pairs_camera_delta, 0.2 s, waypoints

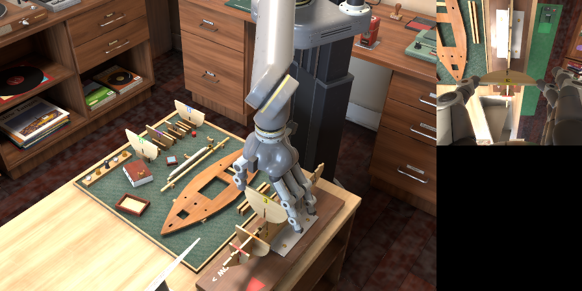R 111 114 1048, 4 77 63, 76 38 -52, 117, tips 0 -73 176, 30 94 176, 0 68 178, -30 99 175. Base. Camera 1806, -2 -76 -64

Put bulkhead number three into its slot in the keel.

position x=+2 y=+3 z=+2 grip=-15 thumb thumb_x=+0 thumb_y=+8 thumb_z=+1 index index_x=+0 index_y=+0 index_z=+0 middle middle_x=+0 middle_y=-13 middle_z=+1 ring ring_x=+0 ring_y=+0 ring_z=+0 | base forward=+0 left=+0 turn_left=+0.0
